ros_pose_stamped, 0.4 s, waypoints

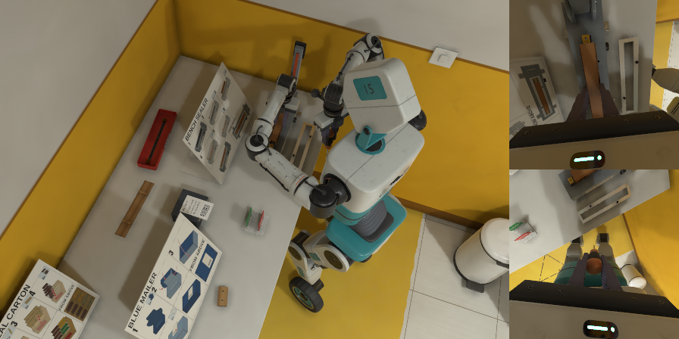R 225 -9 298, -9 -5 -99, -15 -99 6, 29. L 488 -35 106, 0 0 -100, -89 -46 0, 27. Base. Camera -258 925 1788, 33 -37 -87, -69 -72 4
right_pose: {position: {x: 0.2252, y: -0.0089, z: 0.2981}, orientation: {x: 0.996, y: -0.074, z: -0.041, w: 0.029}}
right_gripper: {position: 0.0286}
left_pose: {position: {x: 0.4879, y: -0.0352, z: 0.1057}, orientation: {x: -0.854, y: 0.521, z: 0.000, w: 0.001}}
left_gripper: {position: 0.0267}
base: {forward: 0.0000, left: 0.0000, turn_left: 0.000}

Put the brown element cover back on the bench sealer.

right_pose: {position: {x: 0.2251, y: -0.0091, z: 0.2983}, orientation: {x: 0.996, y: -0.074, z: -0.041, w: 0.029}}
right_gripper: {position: 0.0002}
left_pose: {position: {x: 0.4888, y: -0.0359, z: 0.1035}, orientation: {x: -0.856, y: 0.517, z: 0.003, w: 0.005}}
left_gripper: {position: 0.0251}
base: {forward: 0.0000, left: -0.0001, turn_left: 0.000}
